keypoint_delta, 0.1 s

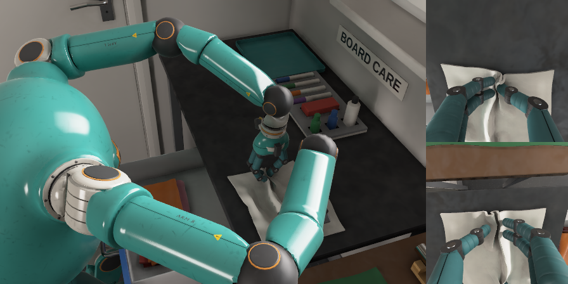R 194 791 572, -1 100 0, -95 -1 -31, 20, tips 0 -20 146, 12 17 147, -12 17 147. L 133 803 746, -2 100 -1, 95 2 31, 2, tips 0 8 142, 12 -11 145, -12 -11 145. Base. Camera 1622, -1 68 73, 100 1 0

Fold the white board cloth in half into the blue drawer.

R501499501505500502494500498t500497500i500504500m500504500 L500501500496501499505501502t500485492i500514494m500514494 B500500500
